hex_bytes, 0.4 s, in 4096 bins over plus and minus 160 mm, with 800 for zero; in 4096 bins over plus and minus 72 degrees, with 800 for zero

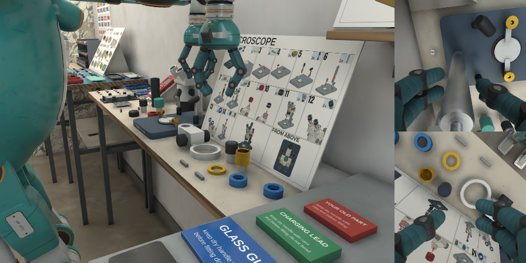R 47 132 705, 0 100 -1, -93 0 35, 34, tips 0 -26 145, 12 25 147, -12 25 147. L 1 140 1020, -1 100 0, -94 -1 -33, 35, tips 0 27 145, 12 -26 147, -12 -26 146. Base. Camera 305, 0 31 95, 100 0 0

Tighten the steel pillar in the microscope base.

800800800800800800BAE80080080080080080080080080081D7F88037FE7FF26EB81800800800800800800800800800800800800
